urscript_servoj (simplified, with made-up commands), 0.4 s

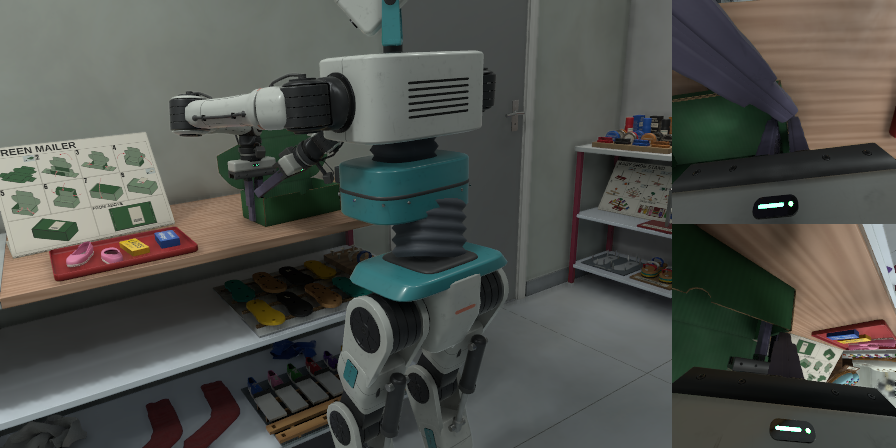R joints 93 2 -111 110 -155 68 -79, 472 145 950, 71 42 -57, -51 86 0, 0. L joints 87 27 -99 82 88 -81 55, 518 144 871, 0 3 -100, 0 100 3, 13. Torso joints 373. Base. Camera -816 770 1253, 80 -54 -28, -57 -82 -6
right: servoj([1.6164, 0.0406, -1.9442, 1.9235, -2.7014, 1.1920, -1.3781])
right: rq_move(255)
left: servoj([1.5242, 0.4788, -1.7254, 1.4270, 1.5437, -1.4143, 0.9513])
left: rq_move(230)
set_torso([0.373])
set_base([0.000, 0.000, 0.0000])

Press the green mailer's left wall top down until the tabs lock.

right: servoj([1.6591, 0.0547, -1.9127, 1.9197, -2.5753, 1.1593, -1.4354])
left: servoj([1.5262, 0.4792, -1.7253, 1.4273, 1.5424, -1.4165, 0.9525])
set_torso([0.372])
set_base([0.000, 0.000, 0.0005])
